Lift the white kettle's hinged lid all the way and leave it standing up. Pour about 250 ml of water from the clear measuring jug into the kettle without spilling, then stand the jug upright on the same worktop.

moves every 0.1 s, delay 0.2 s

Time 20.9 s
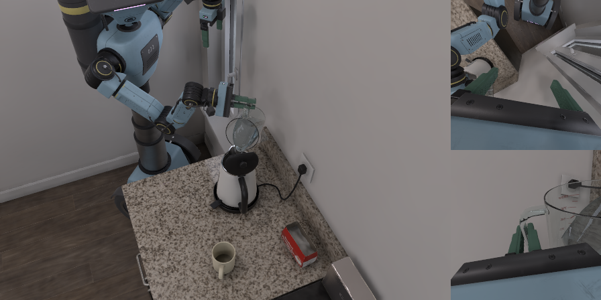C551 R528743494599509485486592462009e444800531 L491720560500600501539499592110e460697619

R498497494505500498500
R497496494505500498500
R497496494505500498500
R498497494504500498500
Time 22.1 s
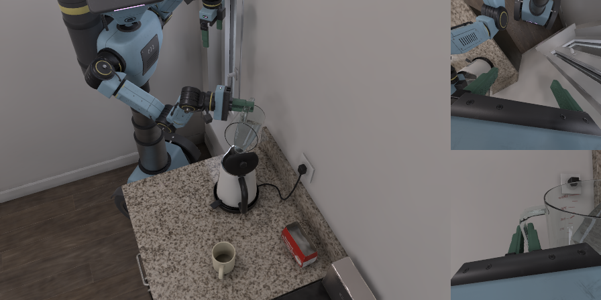C551 R527741489599506486491597476009e445797531 L491720560500600501539499592110e460697619

hold
hold
hold
hold
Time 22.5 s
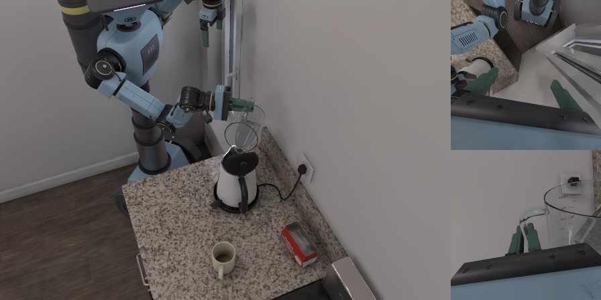C551 R527741489599506486491597476009e445798531 L491720560500600501539499592110e460697619

R501501504497500500500
R502503508494500501500
R504504512491501503500
R505505515487500505500
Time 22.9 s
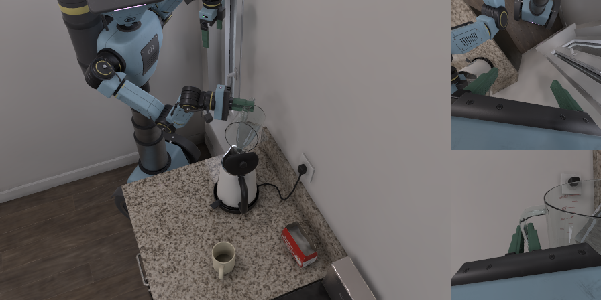C551 R527742490599506486490596473009e445798531 L491720560500600501539499592110e460697619

R506507518485500505500
R506508518484500505500e497506502
R506508517483500506500e497505501
R505507516483500506500e497503498
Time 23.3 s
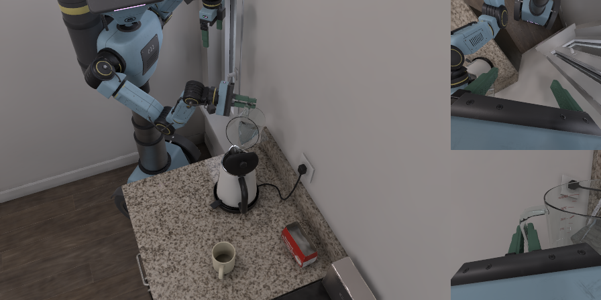C551 R529745497598510484484588455009e443800531 L491720560500600501539499592110e460697619

R504508514483500506500e496504497
R504510514483500506500
R505510514483500506500
R505510514483502506500
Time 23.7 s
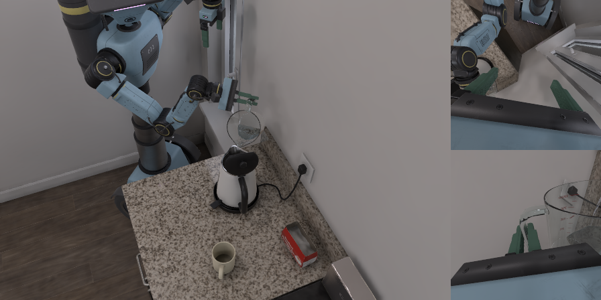C551 R532749503597515481476571433009e442802531 L491720560500600501539499592110e460697619

R505511521485507506500
R504512529488511505500e503506524
R501513531490513505500
R495516525490514505500
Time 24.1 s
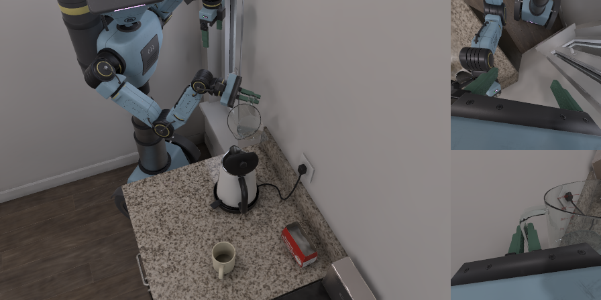C551 R534754511594518470465550421009e440804531 L491720559500600501539499592110e460697619

R487519516491515505500
R480521508492516505500
R473523499493516506500
R466525492493516506500
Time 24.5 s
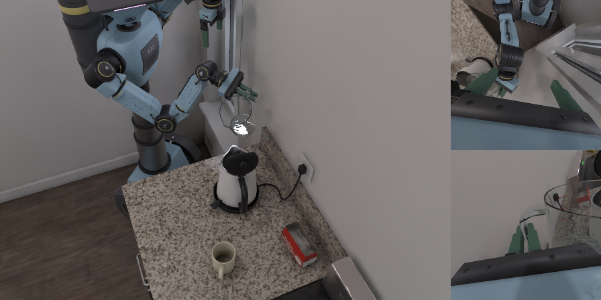C551 R530761521583519447444535425009e440808541 L491720560500600501539499592110e460697619

R460526482494516506500
R457526475495515506500
R457525470496515506500e475519493
R459523467496514506500
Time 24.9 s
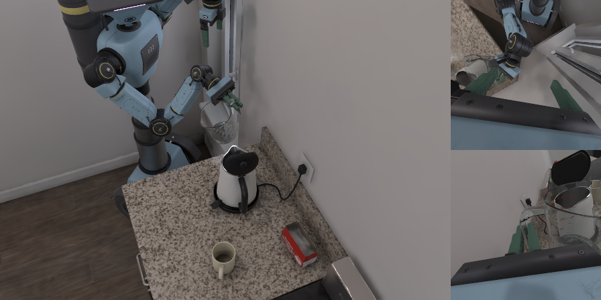C551 R514772516566520427425523438009e433816543 L491720560500600501539500592110e460697619

R460522465497514506500
R461521462498514505500
R462520460498514505500
R464519460498514505500
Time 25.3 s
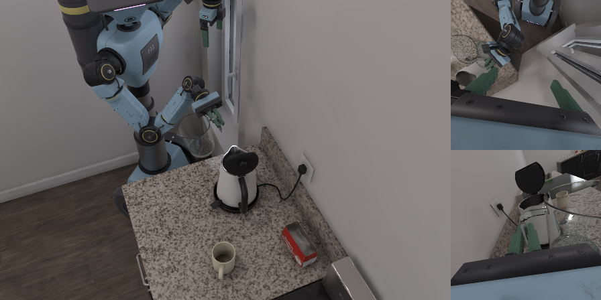C551 R496782502547521414412513454009e421824539 L491720560500600501539500592110e460697619

R466519459498514505500
R467519458499514504500
R469519458499515504500
R471519457499517505500
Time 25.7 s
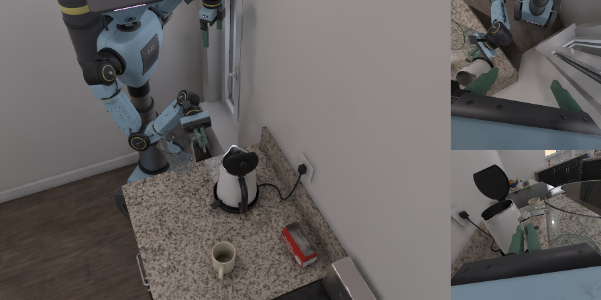C551 R480791484527521406404506474009e411828532 L491720560500600501539500592110e460697619

R474519458500518505500
R477519460500518504500
R481516464500518503500
R484514469501518503500
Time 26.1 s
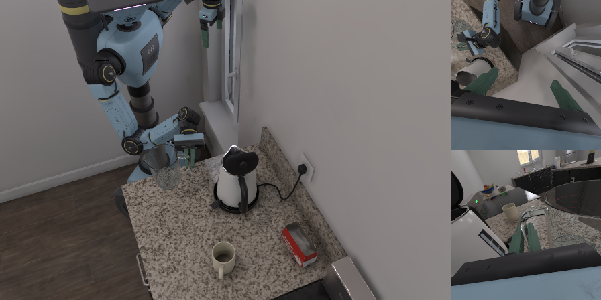C551 R467800466501521402400500499009e405829527 L491720560500600501539500592110e460697619

R488514477501516503500
R492515484501514502500
R497519492500508501500
R499523497500503501500
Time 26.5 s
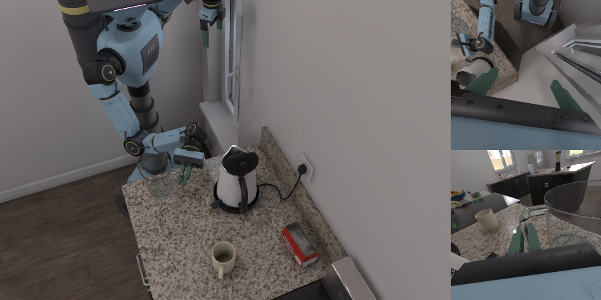C551 R461807453475521405403497525009e409826523 L491720560500600501539499592110e460697619

R500520500
R500513500
R501506501
R500503501
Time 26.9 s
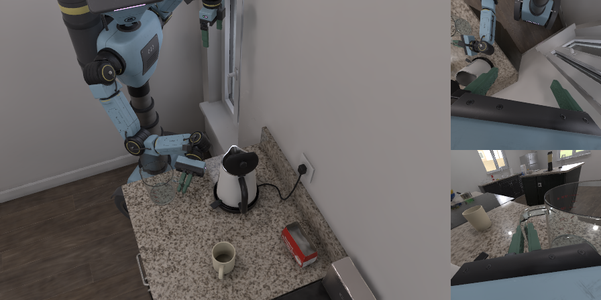C551 R460815452470520407405497530009e409826524 L491720560500600501539499592110e460697619

hold
hold
R500501500500500499526
hold
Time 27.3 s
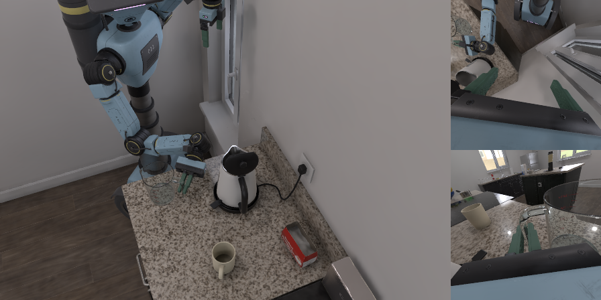C551 R460816452470521407405495530009e409826524 L491720560500600501539499592110e460697619

hold
hold
R500500500
hold
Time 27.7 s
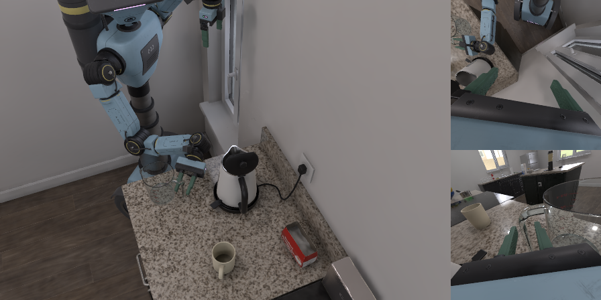C551 R460816452470521407405496530035e409826524 L491720560500600501539500592110e460697619

R501499503
R503497510
R506496517
R508495524
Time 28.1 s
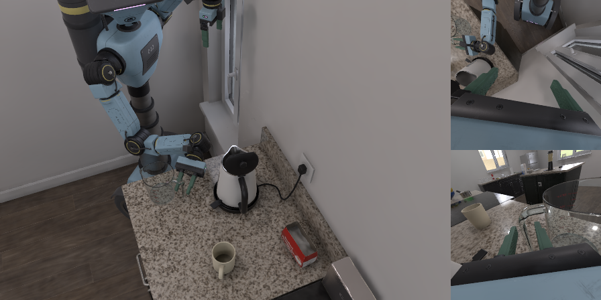C551 R460816453470521407405496530035e409826525 L491720560500600501539499592110e460697619

R509491529e511501518
R509487531e514501526
R509485531e516500529
R509485529e516498529
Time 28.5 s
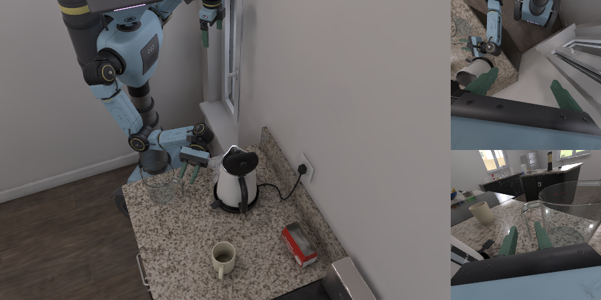C551 R464813464470521407405496530035e412827530 L491720560500600501539499592110e460697619

R507487523500501500500e513497521
R505490517
R503494510
hold
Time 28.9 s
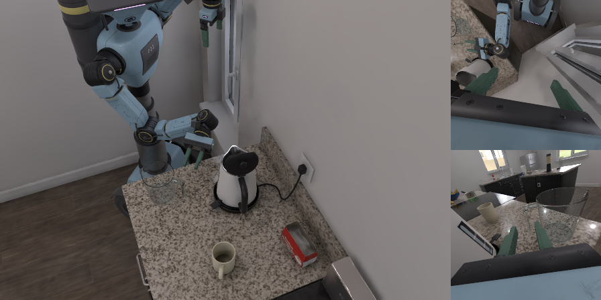C551 R468806476470521407405496530035e419826542 L491720560500600501539500592110e460697619

hold
R500500500
hold
hold
